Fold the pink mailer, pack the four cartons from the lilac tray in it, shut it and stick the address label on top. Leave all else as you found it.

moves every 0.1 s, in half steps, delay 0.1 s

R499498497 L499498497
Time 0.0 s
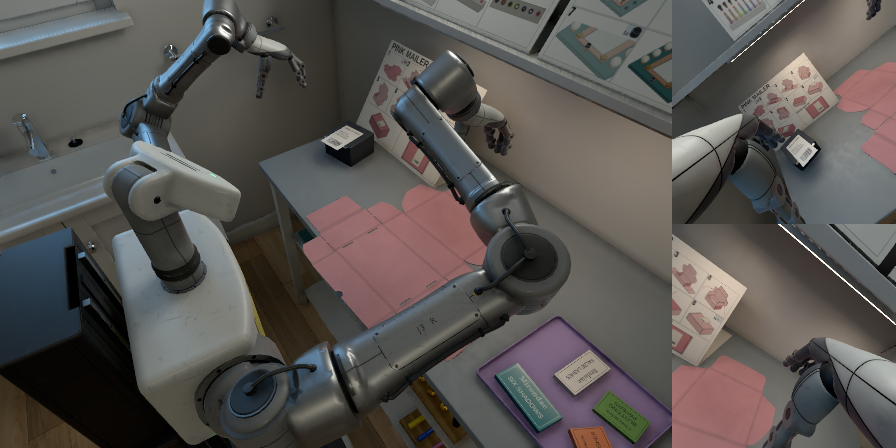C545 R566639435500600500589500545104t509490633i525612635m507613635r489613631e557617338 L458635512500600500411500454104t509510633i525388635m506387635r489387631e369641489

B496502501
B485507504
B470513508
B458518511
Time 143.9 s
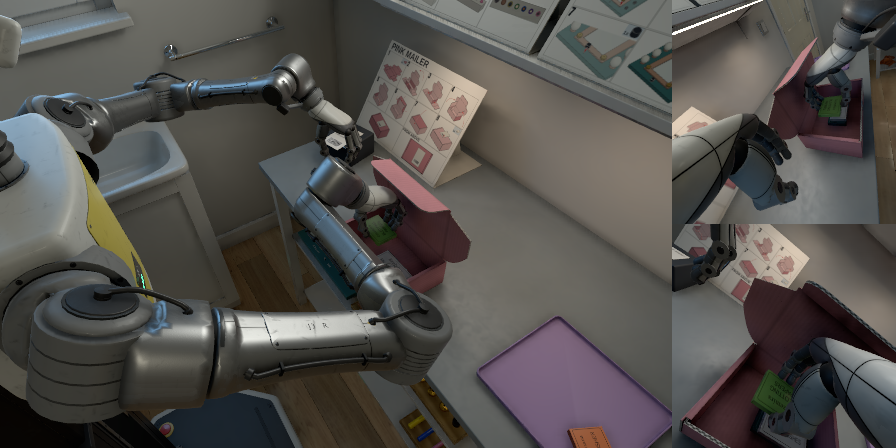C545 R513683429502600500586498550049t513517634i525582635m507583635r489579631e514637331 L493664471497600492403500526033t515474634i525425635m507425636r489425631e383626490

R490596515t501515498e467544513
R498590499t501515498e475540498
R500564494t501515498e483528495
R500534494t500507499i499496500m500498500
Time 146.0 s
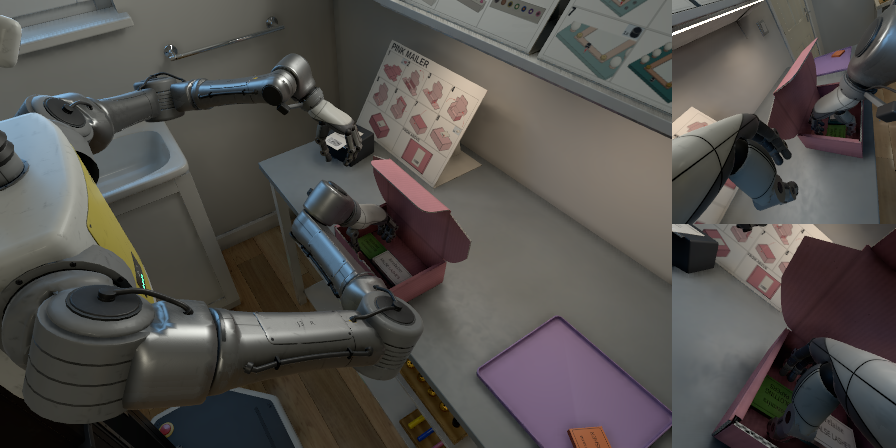C545 R511695433502600502586497550063t512511634i525590635m507590635r489590631e512641332 L493664471497600492403500526033t515474634i525425635m507425636r489425631e383626490

R516408470
R534442438
R548470412
R553488401e531488402
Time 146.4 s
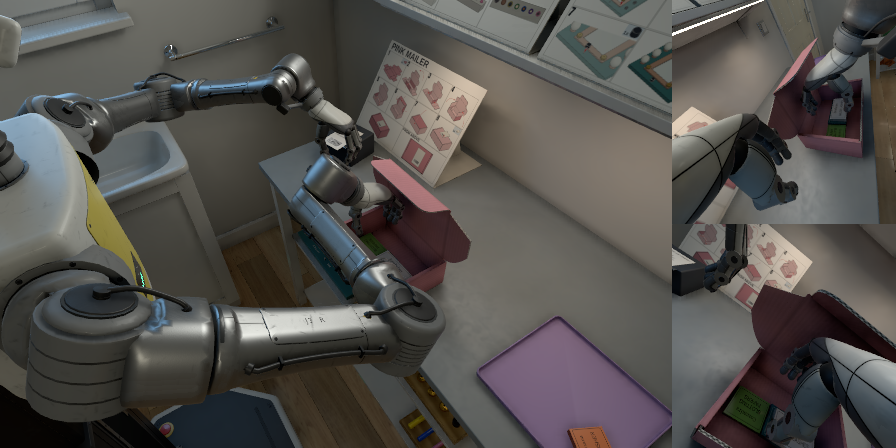C545 R516679424502600502586497550069t512509634i525593635m507594635r489594631e519635322 L493664471497600491403500526033t515474634i525425635m507425636r489425631e383626490

R553496401e527484401
R552498402e521482401
R552498402e514482400
R554498403500502500500e508480400
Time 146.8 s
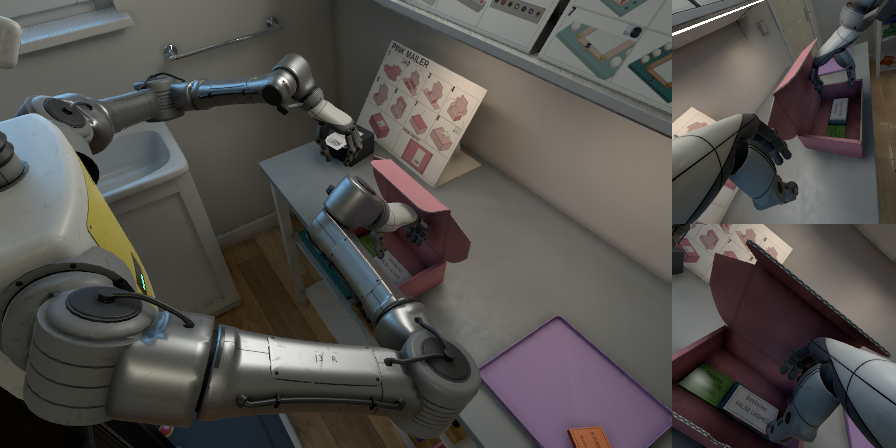C545 R527678404502600502586497551069t512509634i525593635m507594635r489594631e523632300 L493664471497600492403500526033t515474634i525425635m507425636r489425631e383626490

R557500402499506502500e503480402
R558500405499508502500e498478409
R559500407500510500500e496476414
R563502409498512499500e493476422
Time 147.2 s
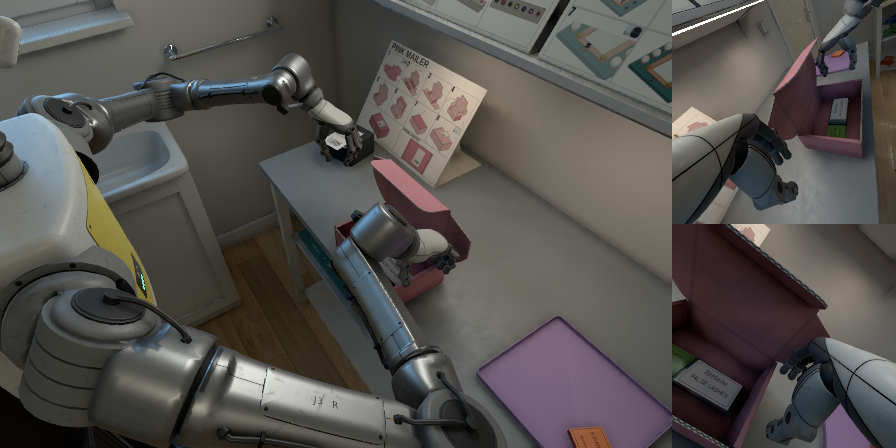C545 R539679384502600501588498547069t512509634i525593635m507594635r489594631e523627280 L493664471497600492403500526033t515474634i525425635m507425636r489425631e383626490

R564506411498514499500e490476429
R566510412500516500500e487478436
R567510415500516500500e485480440
R568512415500516500500e485480446
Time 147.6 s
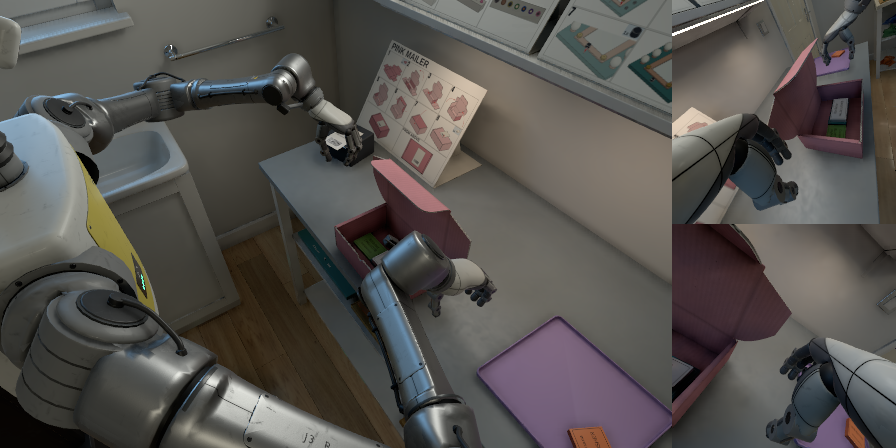C545 R553680366502600501593498538069t512509634i525593635m507594635r489594631e520622265 L493664471497600492403500526033t515474634i525425635m507425636r489425631e383626490

R570514416501516498500e484482453
R571516419501516498500e486484460
R570518418500514500500
R570516418500514500500
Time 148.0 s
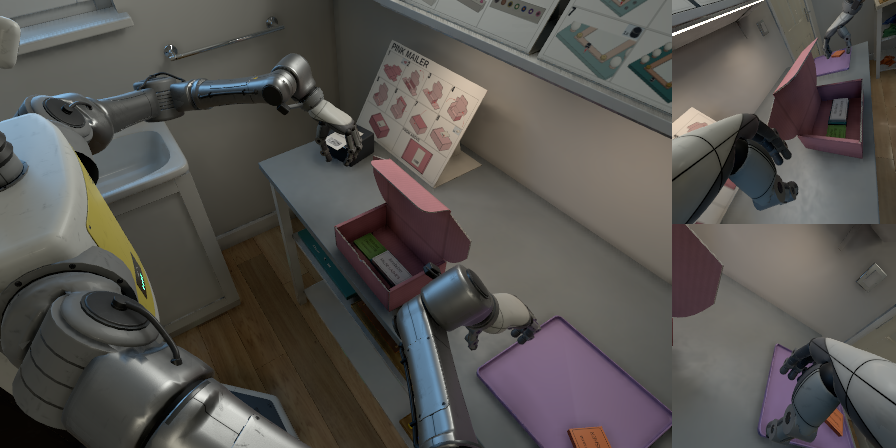C545 R568684349502600501596498527069t512509634i525593635m507594635r489594631e517618255 L493664471497600492403500526033t515474634i525425635m507425636r489425631e383626490

R570514418499516497500
R570514418499516497500
R568516417501514498500e493490484
R570516418501514498500e497490490
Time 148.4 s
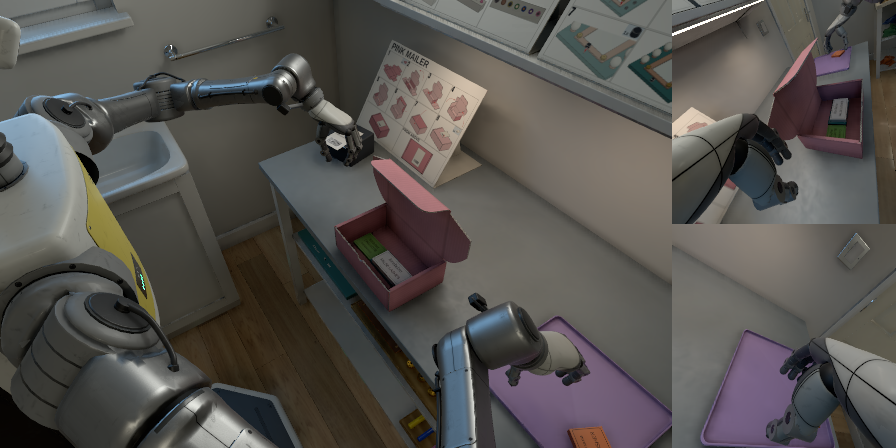C545 R583688331502600500599498517069t512509634i525593635m507594635r489594631e514616249 L493664471497600492403500526033t515474634i525425635m507425636r489425631e383626490

R570516418501516498500
R569516420500516500500
R553510437498512499500
R525502469499506497500
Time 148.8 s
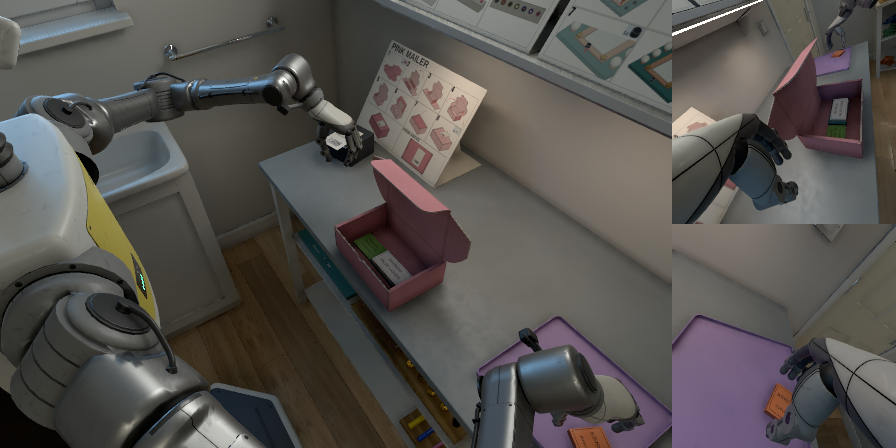C545 R598691314501600500600499506069t512509634i525593635m507594635r489594631e514615248 L493664471497600492403500526033t515474634i525425635m507425636r489425631e383626490

R503498493
hold
hold
hold
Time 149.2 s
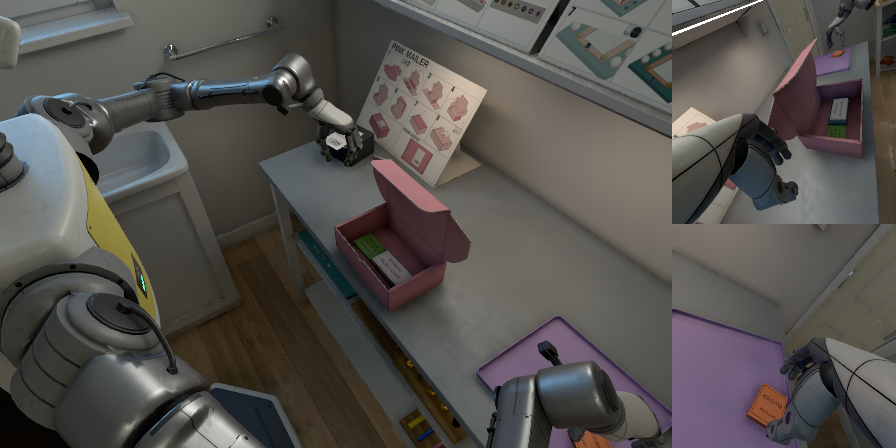C545 R600691312502600500600498505069t512509634i525593635m507594635r489594631e514615248 L493664471497600492403500526033t515474634i525425635m507425636r489425631e383626490

hold
R497500501
hold
hold
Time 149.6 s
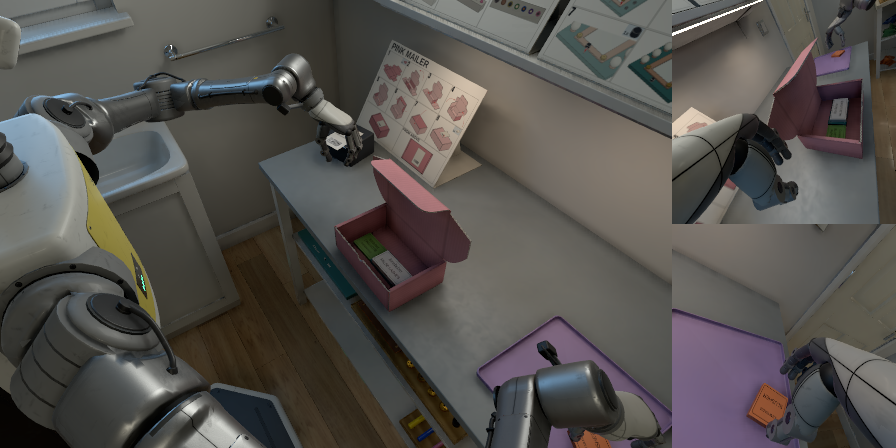C545 R600692312503600500600497505069t512509634i525593635m507594635r489594631e514616248 L493664471497600492403499526033t515474634i525425635m507425636r489425631e383626490

R498498499
hold
R498502499t500501500i500499500m500498500r500498500
R495528496t500505500i500497500m500499500
R493554495t500501500i500499500
R493556497
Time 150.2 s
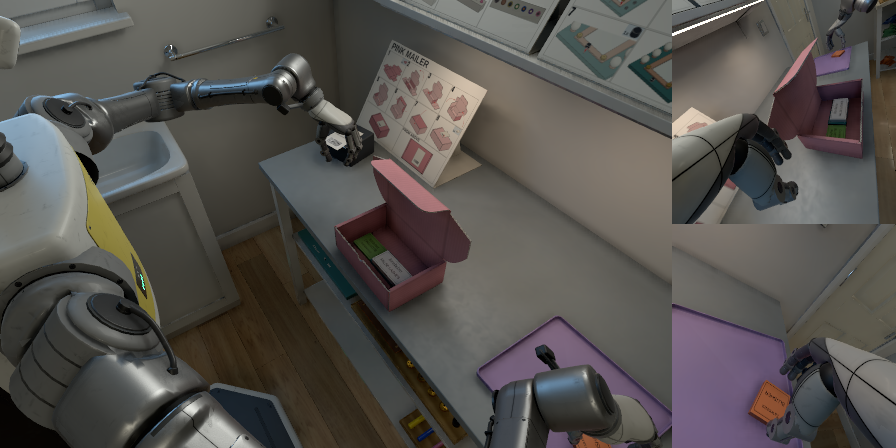C545 R599698312502600500600498505065t512511634i525592635m507593635r489593631e513619249 L493664471497600492403500526033t515474634i525425635m507425636r489425631e383626490

R497542497
R498522499
hold
hold
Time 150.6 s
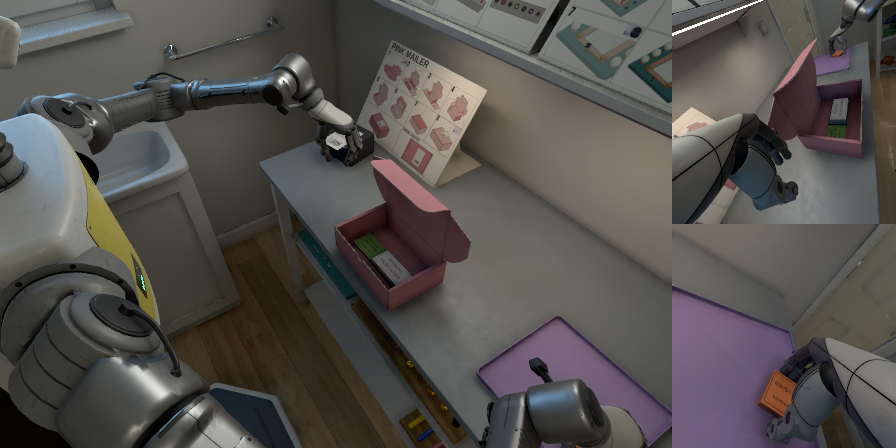C545 R599703312502600500600498505067t512510634i525592635m507593635r489592631e513623250 L493664471497600492403500526033t515474634i525425635m507425636r489425631e383626490

Rt500501500i500498500m500498500r500498500
Rt501504500i500494500m500495500r500495500
Rr500495500
Rt501505500i500495500m500495500r500495500
Ri500495500m500495500r500495500
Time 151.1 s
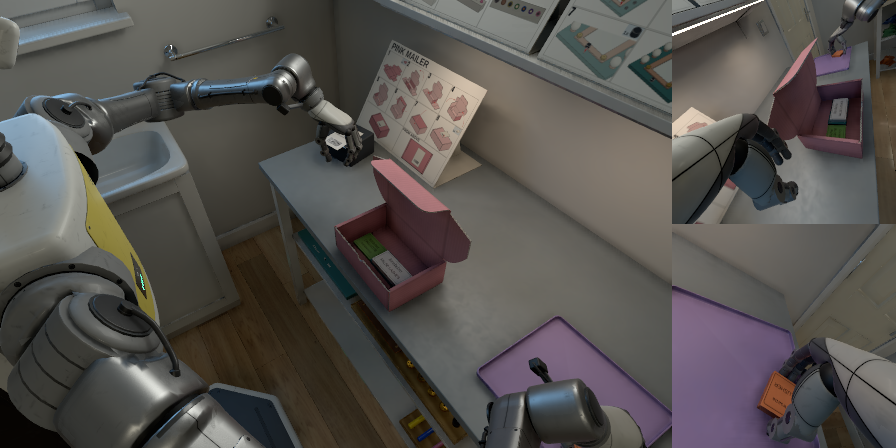C545 R599703312502600500600498505060t512511634i525587635m507588635r489587631e513623250 L493664471497600492403500526033t515474634i525425635m507425636r489425631e383626490

Rt501505500i500495500m500495500r500495500
Rt501505500i500495500m500495500r500495500
Rt500501500i499500500m500495500r500495500
Rt500504500i500499500m499500500r500500501
Rt501510500i500496500m500499500r500499500
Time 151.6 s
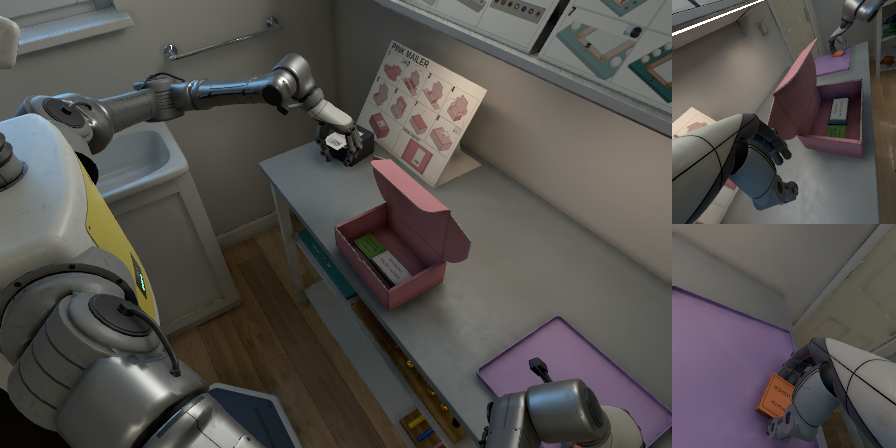C545 R599703312502600500600498505056t512511634i525583635m506583636r489583632e513623251 L493664471497600492403500526033t515474634i525425635m507425636r489425631e383626490

Rt501516499i500493499m500498499
Rt501517499i499493499m500497499r500498499
Rt501518498i499492499m500495499
Rt501517498i499492499
Rt501517498
Rt501517498
R498496499t501517498e505494504
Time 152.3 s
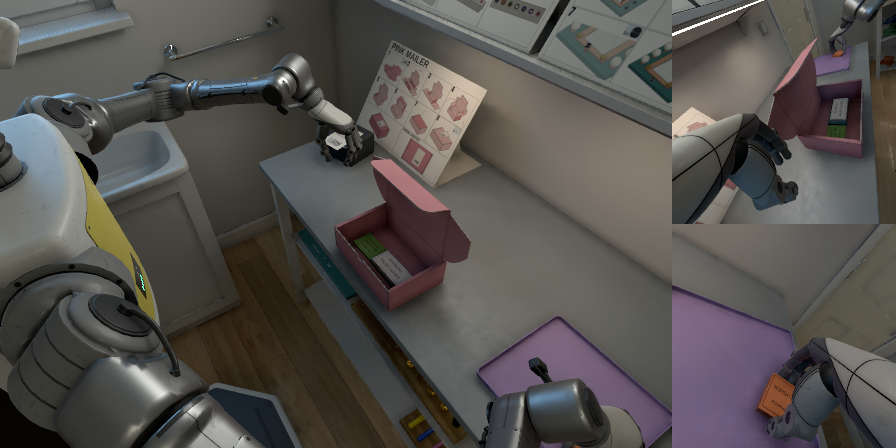C545 R599703312502600500600498505054t512512634i525582635m507582635r489583631e513623250 L493664471497600492403500526033t515474634i525425635m507425636r489425631e383626490

R498468499t501517498
R497442501t501517499
R496450499t501516499
R496478500t501516499
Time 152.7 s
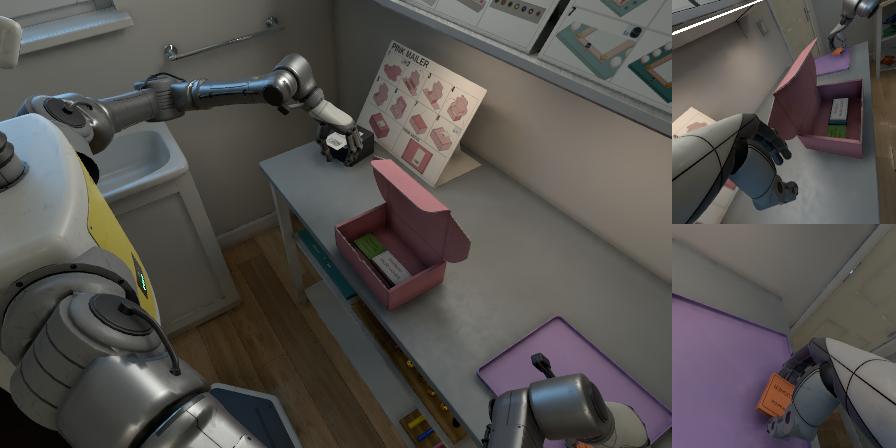C545 R599697312503600500600497505053t512513634i525582635m507583635r489583631e513618248 L493664471497600492403499526033t515474634i525425635m507425636r489425631e383626490

Rt501516498
R499498502t501517498
Rt501517498
Rt501516498
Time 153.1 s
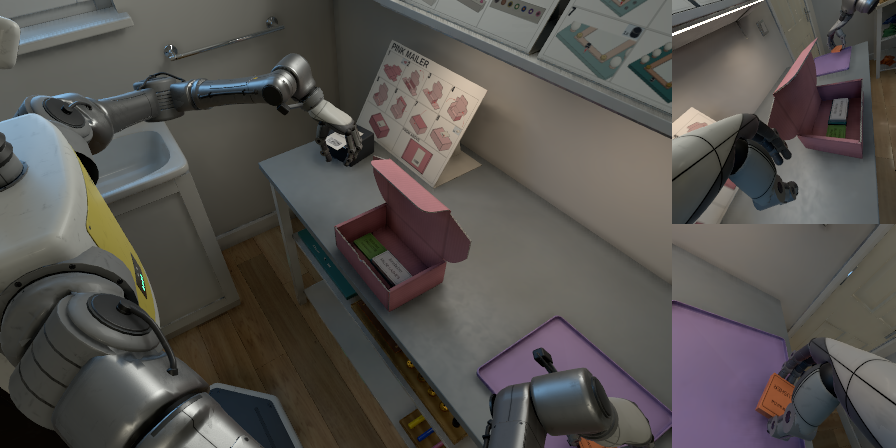C545 R599696312503600500600497505053t512513634i525582636m507583635r489583631e513617248 L493664471497600492403499526033t515474634i525425635m507425636r489425631e383626490

R498496499t501516498
Rt500516498
R498496499t500516498
Rt500516498
Rt500516498
Rt500516498
R482492519500496500500t500516498 L499498502494494498500
R454482550500490500500t500516498 L502496505485482494500
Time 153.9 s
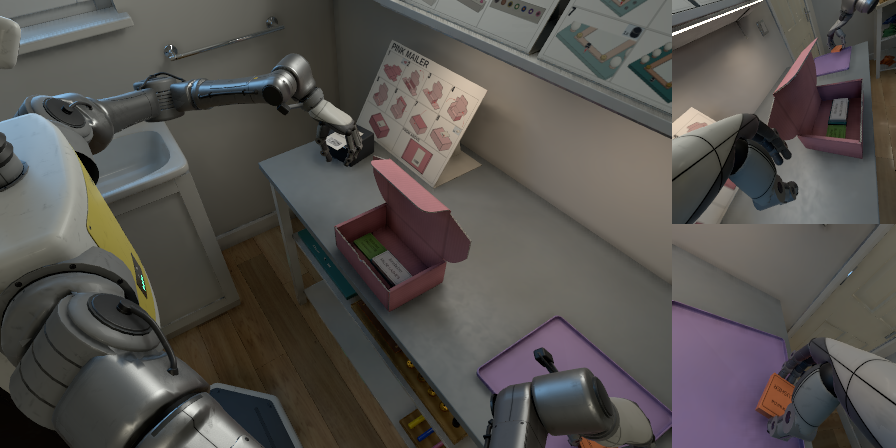C545 R599695312502600500600498505053t512513634i525582636m507583635r489583631e513617248 L493664471497600491403500525033t515474634i525425635m507425636r489425631e383626490

R433474575500486500500t500516498 L503494508478472491500
R425472584500484500500t500516498e508498512 L503494508476470490500
R425472584500484500500t500516498 L504494506476470490500
R427472585500486500500t500516498 L506494507478470491500
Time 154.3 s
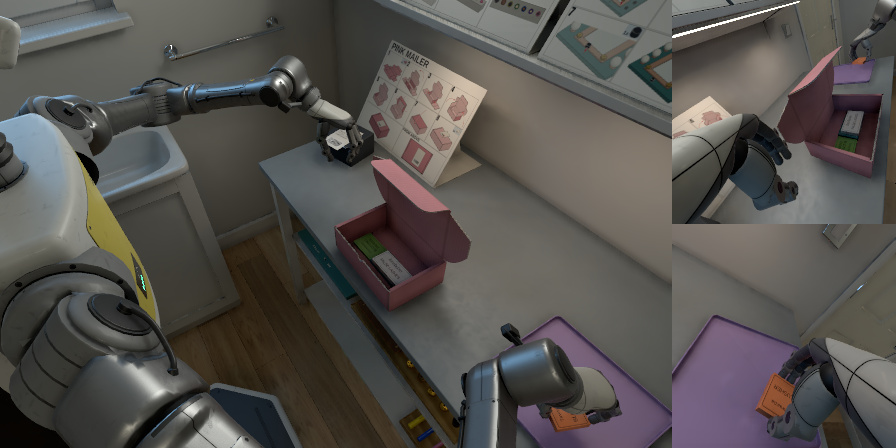C545 R586691327503600500599497515053t512513634i525582636m507583635r489583631e514617249 L495663471506597476400508506033t515474634i525425635m507425636r489425631e379630489

R425474584499486502500t500516499 L506494507477470493500
R426474582499484502500t500516499e517508533 L506494507477470493500
R426474582499484502500t500516498e519508538 L505496504476470490500
R428474583500484500500t500516498e519512544 L505494504476470490500
